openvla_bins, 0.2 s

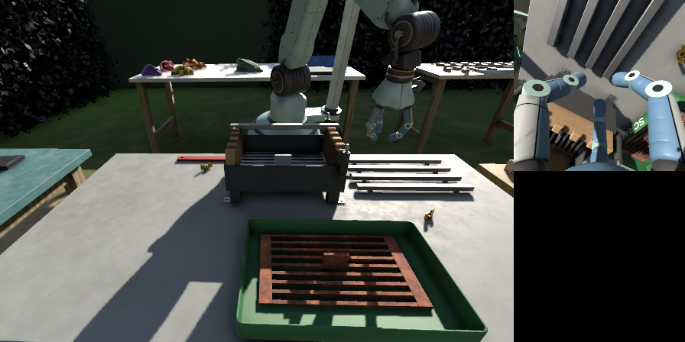R 342 -103 719, 3 78 63, -5 63 -78, 38, tips 0 -27 146, 23 14 146, -23 14 146. Base. Camera 451, -2 -87 -50

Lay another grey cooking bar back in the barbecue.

161 152 130 127 127 129 68 128 128 128 128 128 128 128 128 128 128 128 128
